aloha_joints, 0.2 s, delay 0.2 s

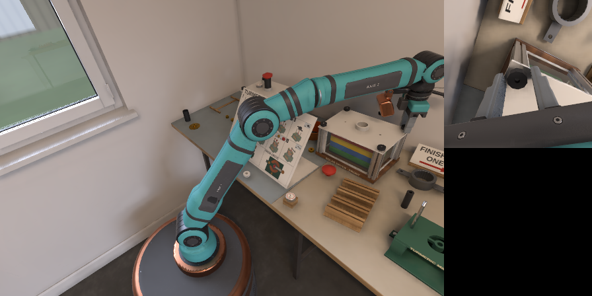R joints 24 29 59 1 91 -157, 869 -352 172, 1 1 -100, -72 -69 -2, 34. Base. Camera -32 -697 754, 33 73 -60, 85 -51 -15
[0.415, 0.510, 1.025, 0.018, 1.596, -2.748, 0.31, 0.000, 0.000, 0.000]

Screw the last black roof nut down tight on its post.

[0.415, 0.511, 1.025, 0.021, 1.598, -2.349, 0.14, 0.000, 0.000, 0.000]
